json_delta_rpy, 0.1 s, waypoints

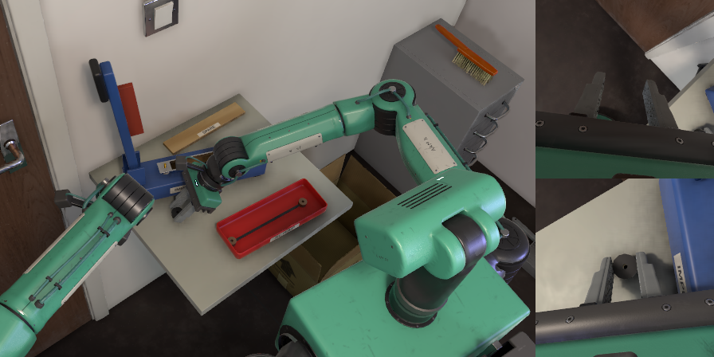R 587 116 20, 12 57 -81, 98 -19 1, 27. L 511 345 177, 30 29 -91, 69 -72 -1, 46. Base. Camera -94 466 1216, 45 -40 -80, -53 -84 12

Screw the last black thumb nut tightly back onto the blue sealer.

{"right": {"position": {"x": 2.3, "y": -0.6, "z": 59.2}, "rotation": {"roll": 0.1, "pitch": 0.2, "yaw": 0.0}, "grip": 0.00}, "left": {"position": {"x": -0.2, "y": 0.2, "z": 0.3}}, "base": {"forward": 0.1, "left": 0.1, "turn_left": 0.0}}
